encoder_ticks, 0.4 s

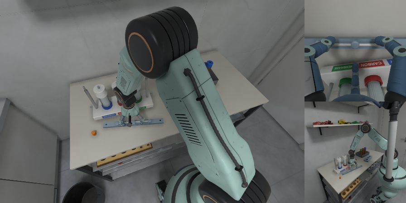R joints -22 37 112 -5 26 -19, 416 174 56, 0 0 -100, 69 72 0, 87, tips 0 -55 147, 47 27 147, -39 23 146. Torso joints 305. Base. Head -19 55. Camera 38 187 747, 54 -19 -82, -33 -95 0
1798,2474,3319,1987,2342,1828,87,0,-55,147,47,27,147,-39,23,146,305,0,0,2048,1831,2674

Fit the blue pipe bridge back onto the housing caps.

1798,2482,3319,1986,2333,1831,86,0,-55,147,47,27,147,-35,21,146,305,0,0,2048,1831,2674
